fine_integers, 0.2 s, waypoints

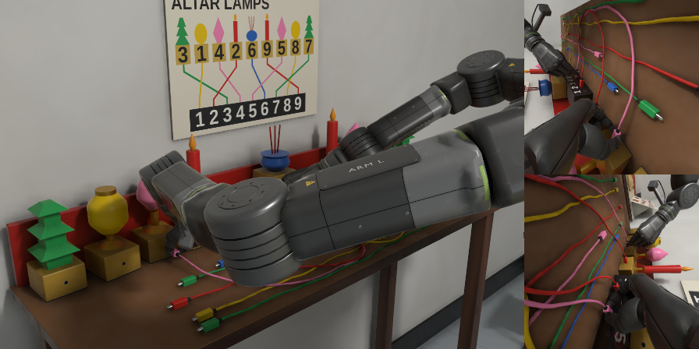R 613 29 32, 62 -9 -78, 14 99 0, 0, tips 11 37 124, 16 57 126, 7 45 63, -10 42 56, -22 42 51. L 640 310 33, 64 13 -75, 11 96 26, 1, tips 17 -35 124, 16 -57 126, 7 -45 62, -10 -43 56, -22 -42 50. Base. Camera -154 809 469, 70 -64 -30, -68 -74 -1
61295,2863,3200,1719,24620,-603,0,1113,3667,12421,1588,5673,12561,658,4494,6262,-1040,4250,5567,-2186,4155,5064,63959,31014,3349,2542,24300,2717,99,1680,-3525,12417,1583,-5737,12563,668,-4510,6224,-1041,-4323,5562,-2196,-4187,5027,0,0,0

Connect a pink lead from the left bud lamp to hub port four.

61641,2726,3168,1723,24623,-610,0,1770,6204,11411,2081,3313,11470,655,4496,6332,-1068,4241,5576,-2104,4074,5128,64331,31019,3329,2539,24300,2717,0,1726,-4530,12116,1814,-4657,12259,662,-4511,6292,-1053,-4341,5519,-2158,-4187,5037,0,-2,0
